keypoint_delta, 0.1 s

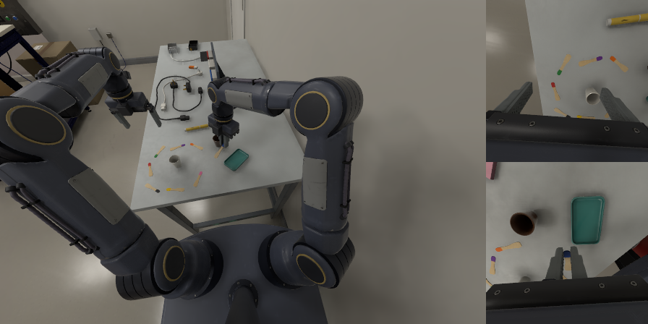R -76 512 428, -7 99 -8, 80 1 -59, 11. L -385 442 465, 0 100 0, 100 0 8, 110. Camera 618, 0 84 55, 100 0 0

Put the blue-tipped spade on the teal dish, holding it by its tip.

R552526519486494465468494477 L500500500500500500500500500
